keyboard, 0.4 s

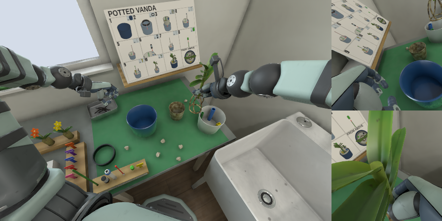R 116 366 384, -76 59 27, 60 49 64, 0, tips 8 43 99, 16 34 101, 5 38 52, -8 37 47. L -225 419 386, 24 96 -14, -49 0 -87, 10, tips 15 -23 90, 15 -55 91, 6 -36 62, -8 -34 55. Base. Head 15 51. Camera 1445, 0 78 62, 100 0 0

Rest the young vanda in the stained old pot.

B 2 0 7.2
